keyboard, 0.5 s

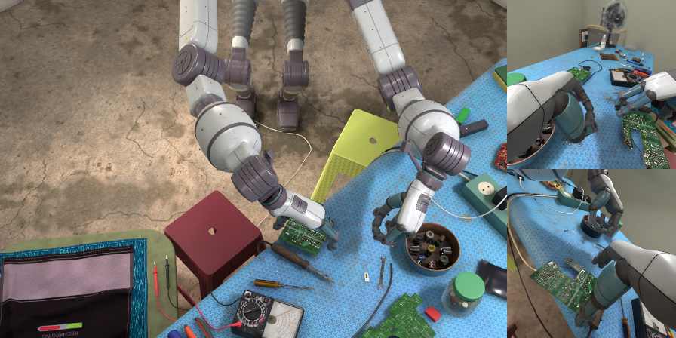R 132 1346 728, 5 100 -1, 95 -5 -32, 119, tips 21 -14 152, 30 130 154, 6 130 154. L 300 1309 715, -60 80 2, 2 -1 100, 0, tips 24 -47 133, 28 -66 135, 9 -54 85. Camera 1397, 0 83 56, 100 0 0

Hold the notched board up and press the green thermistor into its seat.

-
